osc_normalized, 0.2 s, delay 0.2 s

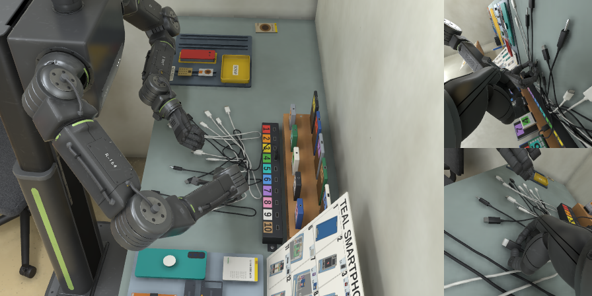R 372 -65 4, -29 4 -96, 6 100 2, 4, tips 14 26 91, 15 47 91, 6 37 56, -9 35 50, -18 34 46. L 341 29 94, 87 4 -49, -3 100 1, 0, tips 14 -31 91, 16 -43 92, 5 -37 62, -8 -34 56, -17 -33 50. Base. Camera 492 -991 1109, -7 70 -71, 99 11 0

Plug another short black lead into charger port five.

[-0.011, -0.003, -0.009, -0.126, 0.008, 0.039, 1.00, 0.000, 0.000, 0.000, 0.000, 0.000, 0.000, 0.000, 0.000, 0.000, 0.000, 0.000, 0.000, 0.000, 0.000, 0.000, 0.054, -0.170, -0.144, 0.004, 0.059, -0.019, 1.00, 0.006, 0.002, -0.004, 0.009, 0.017, -0.008, 0.000, 0.000, 0.000, 0.002, 0.000, -0.009, 0.000, 0.000, 0.000, 0.000, 0.000, 0.000]
